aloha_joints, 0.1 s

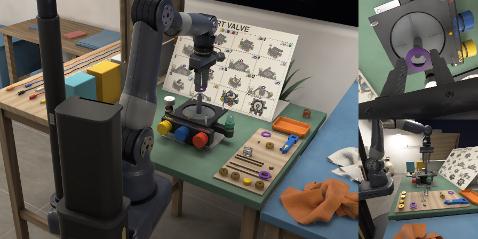R joints 12 22 82 0 76 92, 477 -87 198, 0 0 -100, -97 24 0, 37. Torso joints 479. Base. Camera -966 -470 870, 84 27 -48, 32 -95 4
[0.206, 0.379, 1.439, -0.005, 1.324, 1.613, 0.34, 0.479, 0.000, 0.000, 0.000]

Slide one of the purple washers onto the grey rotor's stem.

[0.201, 0.393, 1.454, -0.002, 1.292, 1.617, 0.31, 0.479, 0.000, 0.000, 0.000]
